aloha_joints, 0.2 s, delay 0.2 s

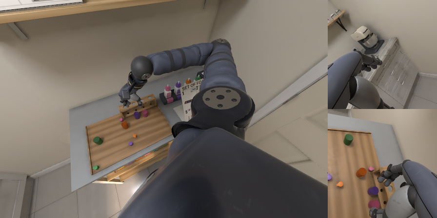R joints 72 74 -73 138 65 -73 46, 400 -232 285, -14 -5 -99, 93 33 -15, 51, tips 15 14 124, 24 79 126, 6 80 125, -10 40 66, -21 39 60. L joints 47 110 -47 141 44 -56 78, 429 420 391, 32 11 -94, -88 -32 -34, 96, tips 15 12 123, 21 -106 124, 4 -106 125, -13 -107 122, -28 -104 102. Torso joints 857. Base. Head -54 55. Camera 93 -58 708, 34 -46 -82, -81 -59 0
[0.828, 1.913, -0.826, 2.459, 0.760, -0.981, 1.363, 1.00, 0.015, 0.012, 0.123, 0.021, -0.106, 0.124, 0.004, -0.106, 0.125, -0.013, -0.107, 0.122, -0.028, -0.104, 0.102, 1.249, 1.292, -1.281, 2.407, 1.142, -1.268, 0.805, 0.53, 0.015, 0.014, 0.124, 0.024, 0.079, 0.126, 0.006, 0.080, 0.125, -0.010, 0.040, 0.066, -0.021, 0.039, 0.060, 0.857, 0.000, 0.000, 0.000, -0.942, 0.961]

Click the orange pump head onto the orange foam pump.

[0.829, 1.913, -0.825, 2.460, 0.760, -0.982, 1.363, 1.00, 0.015, 0.012, 0.123, 0.021, -0.106, 0.124, 0.004, -0.106, 0.125, -0.013, -0.107, 0.122, -0.028, -0.104, 0.102, 1.192, 1.091, -1.331, 2.344, 1.100, -1.220, 0.627, 0.53, 0.015, 0.014, 0.124, 0.024, 0.080, 0.126, 0.006, 0.080, 0.125, -0.010, 0.041, 0.066, -0.020, 0.039, 0.060, 0.857, 0.000, 0.000, 0.000, -0.941, 0.961]
